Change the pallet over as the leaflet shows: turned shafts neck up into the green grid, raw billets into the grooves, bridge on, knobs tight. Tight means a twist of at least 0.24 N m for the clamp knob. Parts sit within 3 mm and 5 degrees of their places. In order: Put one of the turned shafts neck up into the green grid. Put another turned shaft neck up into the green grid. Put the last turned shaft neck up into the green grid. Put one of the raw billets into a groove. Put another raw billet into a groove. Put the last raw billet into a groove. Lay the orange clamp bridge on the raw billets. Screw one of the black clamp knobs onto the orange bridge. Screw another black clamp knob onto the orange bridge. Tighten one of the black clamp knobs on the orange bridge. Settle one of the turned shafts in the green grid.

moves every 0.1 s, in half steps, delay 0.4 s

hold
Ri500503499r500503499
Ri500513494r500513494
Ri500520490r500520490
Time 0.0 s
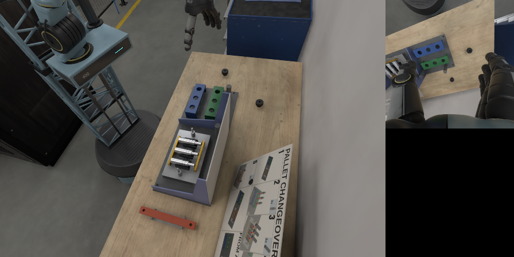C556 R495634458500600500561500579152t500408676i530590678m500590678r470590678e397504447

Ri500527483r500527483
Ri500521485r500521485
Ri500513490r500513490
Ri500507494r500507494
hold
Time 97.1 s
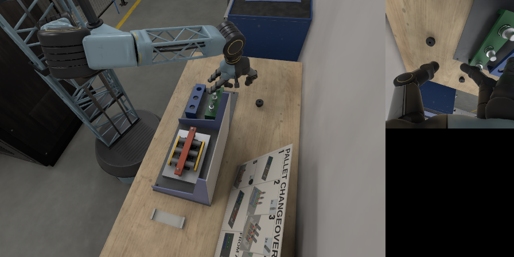C556 R534673420520596521403516518050t500462675i530625657m500535678r470625657e415576367

R546522496496590522500
R546524494494590519500
R544530494493588517500
R538536495493580513500
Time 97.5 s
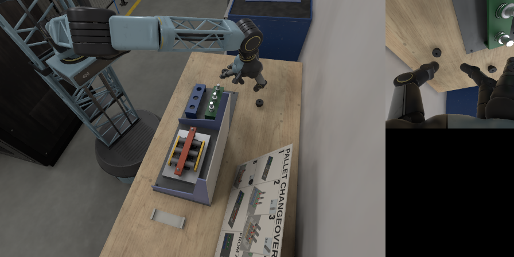C556 R545678421514598514431499573050t500462675i530625657m500536678r470625657e430573380

R532544495491566511500
R522546498493546507500
R512540499496524502500
R504526498498510500500
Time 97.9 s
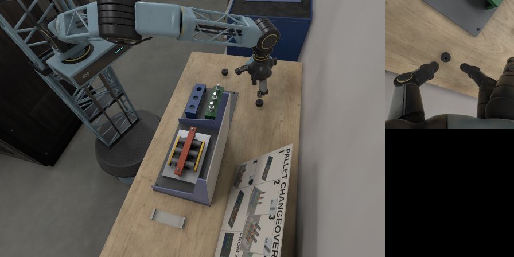C556 R554683420505600505492495600050t500462675i530625657m500536678r470625657e444575395

hold
hold
hold
hold
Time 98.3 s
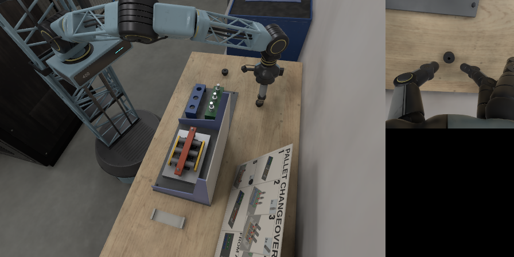C556 R560692419500600500528500596050t500462675i530625657m500536678r470625657e452582404

hold
R500516498
R500532498
R500544498
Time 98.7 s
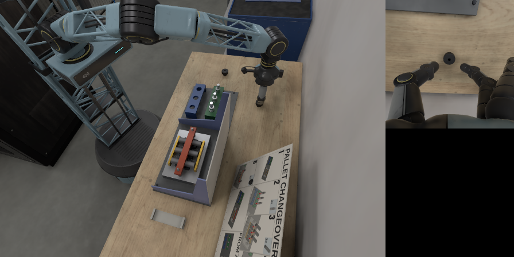C556 R560694419501600500529500596050t500462675i530625657m500536678r470625657e452583404

R498544498
R498538498
R500528500
R500514502
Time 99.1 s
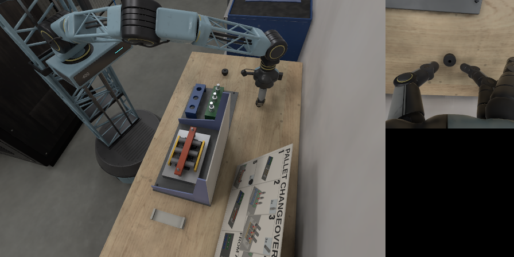C556 R560698419501600500529500596050t500462675i530625657m500536678r470625657e453584404

hold
hold
R498500500m500499500
R496502502t500504500m500495500
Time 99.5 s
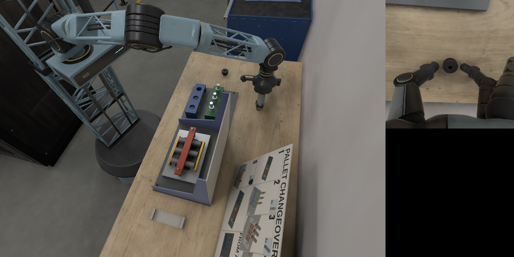C556 R560705419501600500529500596050t500462675i530625657m500536678r470625657e454589404

Rt500508500m500492500
R498500502t500511500m500490500
Rt500511500m500490500
Rt500504499i500498502m500492498r500499501
Rt500511496i500495505m500480492r500496504
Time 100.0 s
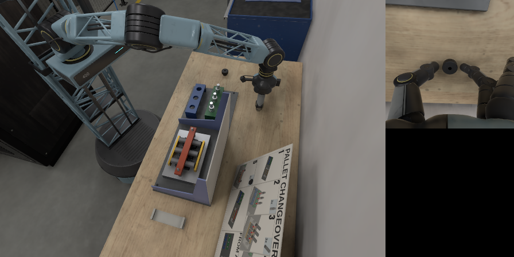C556 R559706419501600500529500596048t500463675i530625657m500534678r470625657e454589404

Rt500519492i500493506m500467485r500492507
Rt500521492i500492507m500467485r500491507
R498496500t500522492i500492506m500466485r500492507
R498482500i500492506r500492506
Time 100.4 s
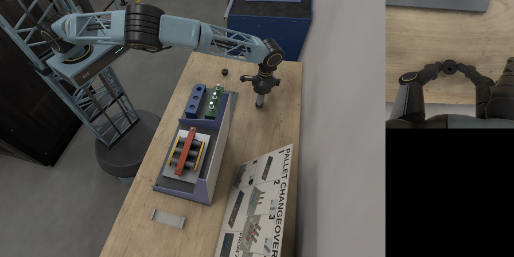C556 R559706419501600500529500596032t500471676i530625657m500527678r470625657e454589404

R498460498500498500500i500492506r500492505
R493432493498496498500i500492505r500492505
R487408485496496496500i500496503
R475390472494494495500i500498501r500494504
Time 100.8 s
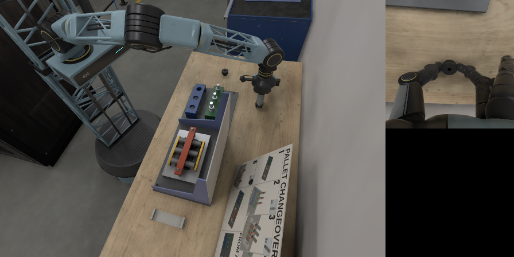C556 R559706419501600500529500596029t500472675i530615665m500524677r470615665e454589404

R464384461489490493500i500498501r500494503
R455386450487486491500t500522492i500500499r500496502
R447390442485484489500
R442396439483480491500r500497501e416406475
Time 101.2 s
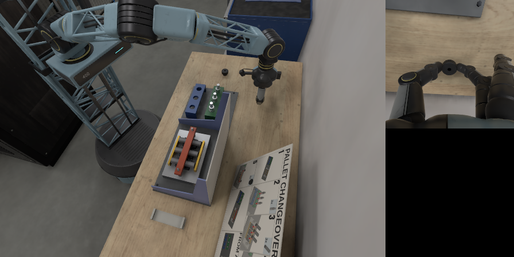C556 R558693418502600498527501596029t500472675i530607671m500524677r470606671e450579403

R441398439483476493500
R439400441484474495500
R435400441484470497500r500497501
R427408444484462501500
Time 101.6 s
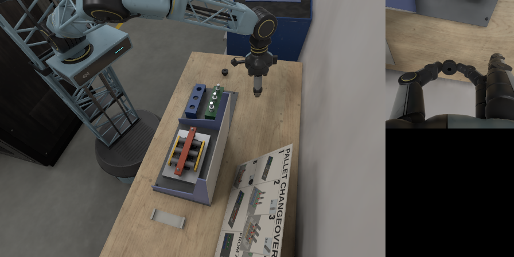C556 R549669407510599489518509598029t500472675i530601674m500524677r470600674e436558398

R421420443484454505500
R413444443485444511500
R409468450487436517500
R410500458490432521500
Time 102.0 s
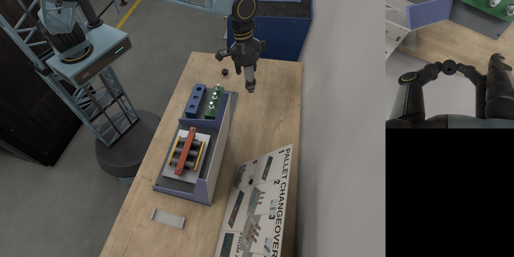C556 R536647395518596480499521598029t500472675i530601674m500524677r470597675e416539394

R413522465494428523500
R413544473498424526500
R416562477500422526500
R420582481504422526500
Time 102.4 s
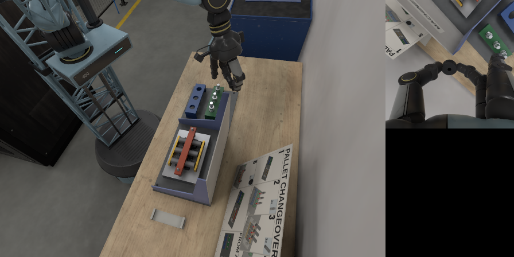C556 R518635383521595477460530587029t500472675i530601674m500524677r470595676e396529390

R425594486506422526500
R431602490510424523500e473584422
R437606491512428519500e476590426
R447598495511442513500e485580441
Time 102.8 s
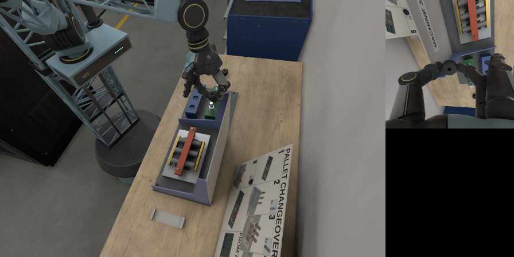C556 R499643377515598483416521550029t500472675i530601674m500524677r470595676e382532379

R464582497509460509500e492562459
R480560500505478506500e502544474
R490542499502490502500
R496522498500496500500
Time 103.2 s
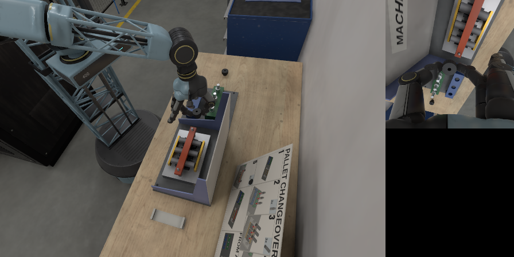C556 R484664375505600495400505498029t500472675i530601674m500524677r470595676e376549363

R498508500
hold
hold
hold
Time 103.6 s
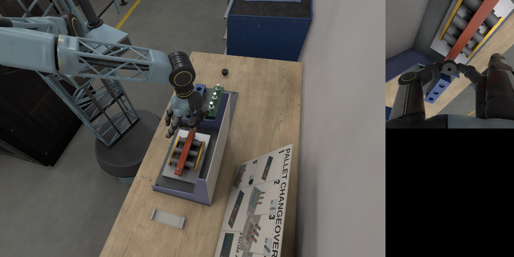C556 R479678375501600500403501477029t500472675i530601674m500524677r470595676e375559357

R500502498
R500504496
R500506496
R500510498
R500512500
